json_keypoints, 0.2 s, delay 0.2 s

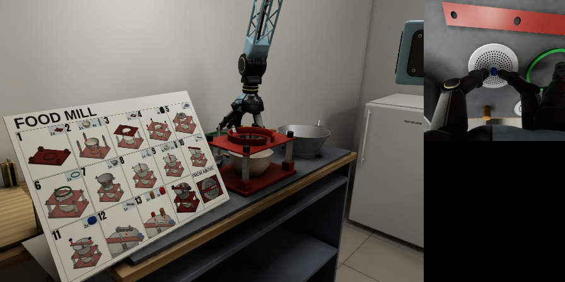R 648 -389 44, 5 -2 -100, 96 -27 5, 17, tips 0 -23 175, 30 122 159, 0 17 176, -30 122 159. Base. Camera 175 722 393, 47 -83 -29, -87 -50 0
{"arm": {"points": [642.6, -386.3, 164.1, 630.4, -383.9, 43.3, 666.1, -393.7, 45.2], "thumb": [0.0, -23.1, 174.7], "index": [30.3, 122.3, 159.0], "middle": [0.0, 17.3, 175.9], "ring": [-30.3, 122.3, 158.7]}, "base": [0.0, 0.0, 0.000]}

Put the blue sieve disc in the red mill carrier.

{"arm": {"points": [642.3, -386.2, 158.9, 629.5, -383.6, 38.1, 667.0, -394.0, 40.1], "thumb": [0.0, -23.6, 175.9], "index": [30.3, 124.6, 156.6], "middle": [0.0, 21.4, 178.1], "ring": [-30.3, 124.9, 156.5]}}
